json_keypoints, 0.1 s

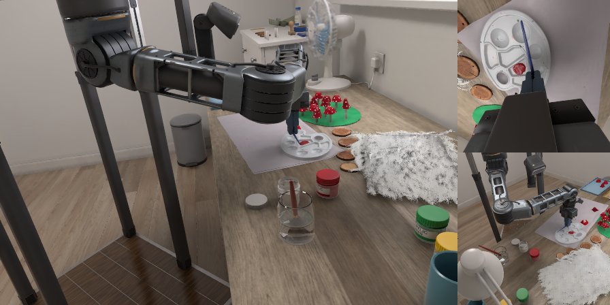R 552 423 57, 0 0 -100, -74 -67 0, 5. Camera 1074 -457 469, -61 67 -42, 77 63 -11
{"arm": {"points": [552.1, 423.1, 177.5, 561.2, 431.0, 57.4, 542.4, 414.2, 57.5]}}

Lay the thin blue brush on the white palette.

{"arm": {"points": [553.1, 422.0, 177.7, 560.3, 428.2, 57.7, 545.2, 414.7, 57.8]}}
